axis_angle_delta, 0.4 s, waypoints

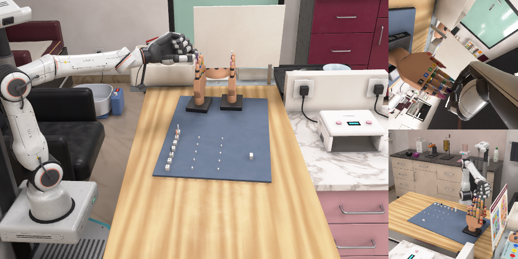R 602 363 239, 99 -16 2, 16 99 4, 0, tips 24 55 154, 26 78 157, 9 63 92, -14 60 82, -31 58 74. Base. Camera 724 -1218 823, -8 86 -50, 100 8 -2

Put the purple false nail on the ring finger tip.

position: 0.0 -0.2 0.3; rotation: 0.21 -0.97 -0.16 0.2; gripper: 0.0; thumb: 0.1 0.4 -0.2; index: 0.0 -0.4 -0.2; middle: 0.0 -0.1 0.1; ring: 0.0 0.0 0.0; little: 0.1 0.0 0.1
base: 0.0 0.0 0.0
